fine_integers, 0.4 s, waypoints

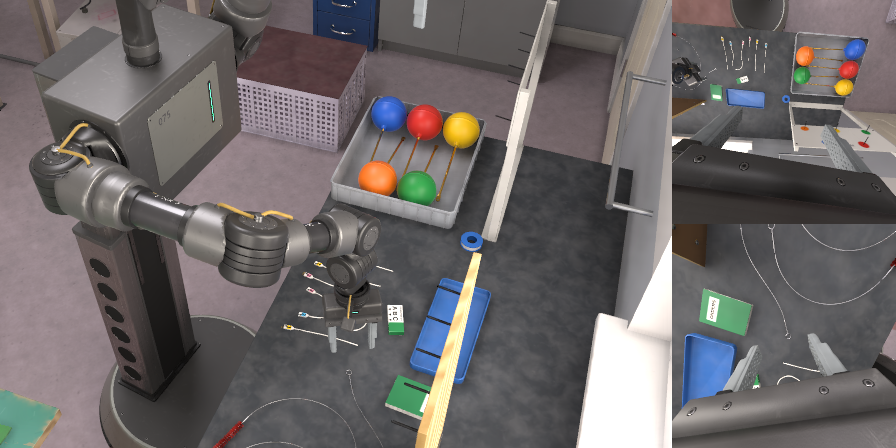R 553 -92 933, 10 -13 -99, -81 -59 -1, 66. L 478 349 1442, 0 0 -100, 0 100 0, 110. Base. Camera 946 -923 2234, -32 61 -72, 88 48 1
55296,-9187,93345,27301,-13951,2312,6559,47826,34939,144160,-7,-31412,-9,11000,0,0,0

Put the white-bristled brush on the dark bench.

55264,-9215,93668,27245,-13952,2227,6559,47864,34932,144158,-8,-31415,-12,11000,-2,0,-2
